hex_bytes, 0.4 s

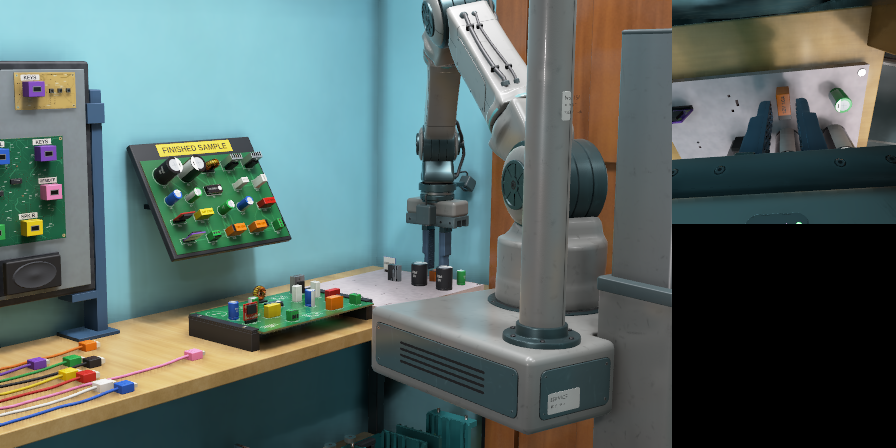R 190 374 1946, 1 100 -1, 75 -1 -67, 22. Base. Camera 407, 0 15 99, 100 0 0

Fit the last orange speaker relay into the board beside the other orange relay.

7FC7F789B800800800CBF800800800
